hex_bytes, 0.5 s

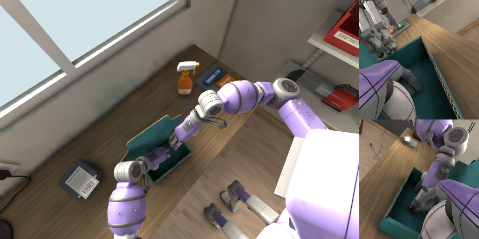R 34 672 198, 0 100 0, -82 0 -57, 96, tips 15 -12 123, 21 105 124, 4 101 125, -12 102 122. L -74 760 116, 3 100 -2, -70 1 -72, 59, tips 15 -11 125, 21 -84 125, 4 -86 125, -12 -85 121. Base. Camera 1577, 1 92 40, 100 -1 0

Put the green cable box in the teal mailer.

75A4728248007F97820007FF82180D7FC7D18168037E08108027E480480785761B7F17FD8259E280972E7E980088E7FA7FE83D7F7801857800800800800
